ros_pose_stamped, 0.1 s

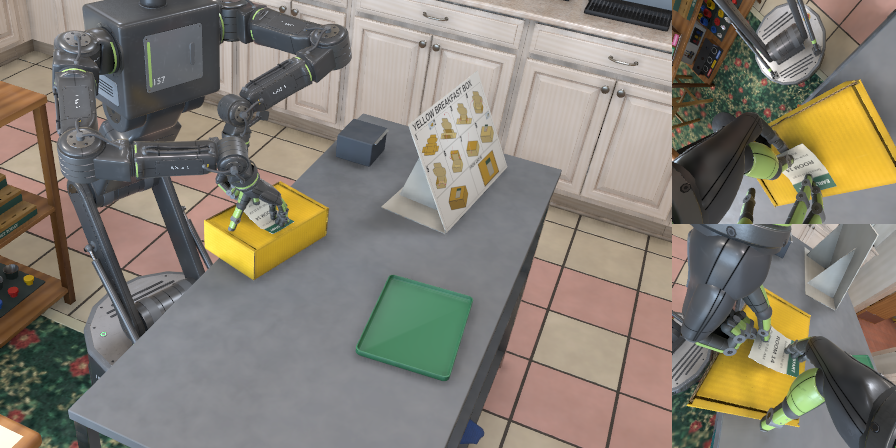R 467 -52 926, -6 -14 -99, 12 98 -15, 96, tips 15 -12 123, 21 106 124, 4 107 125, -12 107 121, -28 105 102. L 405 -4 930, 73 5 -69, 66 24 71, 0, tips 15 -41 124, 17 -51 125, 6 -45 63, -10 -43 56, -22 -42 51. Base. Camera 1546 -975 1946, -54 61 -58, 70 71 8
right_pose: {position: {x: 0.4668, y: -0.0518, z: 0.9265}, orientation: {x: -0.061, y: -0.995, z: 0.073, w: 0.024}}
right_gripper: {position: 0.0960}
right_thumb: {thumb_x: 0.0149, thumb_y: -0.0118, thumb_z: 0.1231}
right_index: {index_x: 0.0215, index_y: 0.1058, index_z: 0.1238}
right_middle: {middle_x: 0.0040, middle_y: 0.1067, middle_z: 0.1246}
right_ring: {ring_x: -0.0123, ring_y: 0.1067, ring_z: 0.1214}
right_little: {little_x: -0.0284, little_y: 0.1046, little_z: 0.1021}
left_pose: {position: {x: 0.4052, y: -0.0044, z: 0.9300}, orientation: {x: 0.556, y: 0.730, z: 0.263, w: 0.297}}
left_gripper: {position: 0.0000}
left_thumb: {thumb_x: 0.0155, thumb_y: -0.0408, thumb_z: 0.1239}
left_index: {index_x: 0.0168, index_y: -0.0508, index_z: 0.1250}
left_middle: {middle_x: 0.0063, middle_y: -0.0454, middle_z: 0.0629}
left_ring: {ring_x: -0.0101, ring_y: -0.0433, ring_z: 0.0557}
left_little: {little_x: -0.0221, little_y: -0.0422, little_z: 0.0506}
base: {forward: 0.0000, left: 0.0000, turn_left: 0.000}

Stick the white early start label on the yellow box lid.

right_pose: {position: {x: 0.4659, y: -0.0580, z: 0.9117}, orientation: {x: -0.066, y: -0.992, z: 0.105, w: 0.035}}
right_thumb: {thumb_x: 0.0151, thumb_y: -0.0119, thumb_z: 0.1234}
right_index: {index_x: 0.0209, index_y: 0.1066, index_z: 0.1242}
right_middle: {middle_x: 0.0000, middle_y: 0.1077, middle_z: 0.1277}
right_ring: {ring_x: -0.0126, ring_y: 0.1068, ring_z: 0.1221}
right_little: {little_x: -0.0282, little_y: 0.1044, little_z: 0.1019}
left_pose: {position: {x: 0.4047, y: -0.0048, z: 0.9299}, orientation: {x: 0.557, y: 0.730, z: 0.262, w: 0.296}}
left_thumb: {thumb_x: 0.0198, thumb_y: -0.0575, thumb_z: 0.1171}
left_index: {index_x: 0.0191, index_y: -0.0367, index_z: 0.1190}
left_middle: {middle_x: 0.0063, middle_y: -0.0450, middle_z: 0.0627}
left_ring: {ring_x: -0.0104, ring_y: -0.0427, ring_z: 0.0559}
left_little: {little_x: -0.0217, little_y: -0.0422, little_z: 0.0505}
base: {forward: 0.0001, left: 0.0000, turn_left: 0.000}
